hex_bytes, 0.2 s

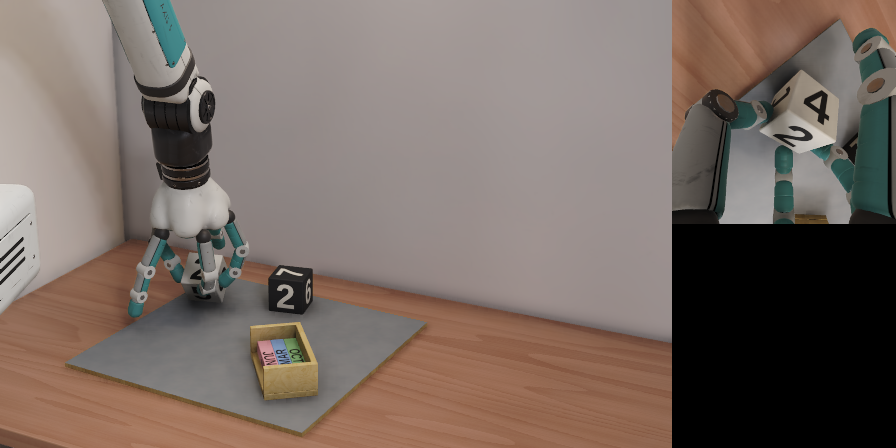R -177 570 1357, 4 98 18, 87 6 -48, 39, tips 0 -29 146, 90 -29 145, 18 27 146, -13 17 143, -93 -30 143. Base. Camera 618, 0 34 94, 100 -1 0

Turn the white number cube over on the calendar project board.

78C82484B7B772B800D87800800800800800800800800800800800800800800800800800800
